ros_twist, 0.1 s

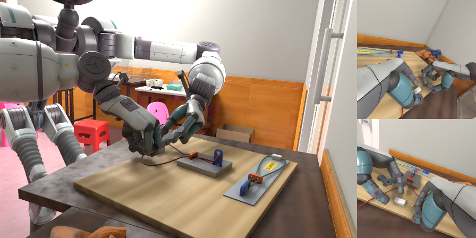R 738 -96 802, 4 22 -98, 99 9 6, 0, tips 24 47 133, 28 66 135, 9 56 79. L 723 -10 833, -25 -79 -56, -96 29 1, 15, tips 22 -33 153, 23 -83 155, 8 -54 93. Base. Camera 1256 -578 1078, -63 74 -24, 75 66 6

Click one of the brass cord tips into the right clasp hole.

right_twist: {linear: {x: 0.002, y: 0.010, z: 0.001}, angular: {x: 0.19, y: 0.07, z: 0.08}}
right_gripper: {position: 0.000}
right_thumb: {thumb_x: 0.000, thumb_y: 0.000, thumb_z: 0.000}
right_index: {index_x: 0.000, index_y: 0.000, index_z: 0.000}
right_middle: {middle_x: 0.000, middle_y: 0.000, middle_z: 0.000}
left_twist: {linear: {x: -0.005, y: -0.008, z: -0.011}, angular: {x: 0.02, y: 0.00, z: 0.25}}
left_gripper: {position: 0.015}
left_thumb: {thumb_x: 0.000, thumb_y: 0.000, thumb_z: 0.000}
left_index: {index_x: 0.000, index_y: 0.000, index_z: 0.000}
left_middle: {middle_x: 0.000, middle_y: 0.000, middle_z: 0.000}
cmd_vel: {linear: {x: 0.000, y: 0.000}, angular: {z: 0.00}}
